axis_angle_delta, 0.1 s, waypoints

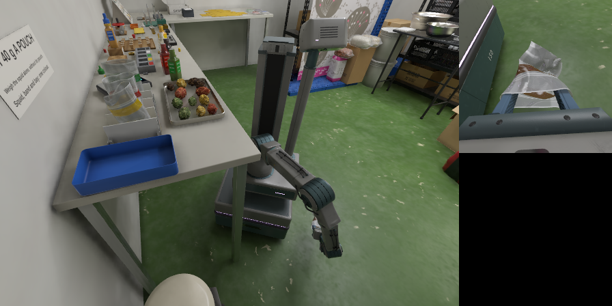R 195 382 172, -82 0 -57, -1 100 1, 63. Base. Camera 896 39 1236, -73 -18 -66, -25 97 0

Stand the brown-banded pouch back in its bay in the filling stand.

position: 0.0 0.1 -0.1; gripper: 6.4
base: -0.4 0.0 -0.7
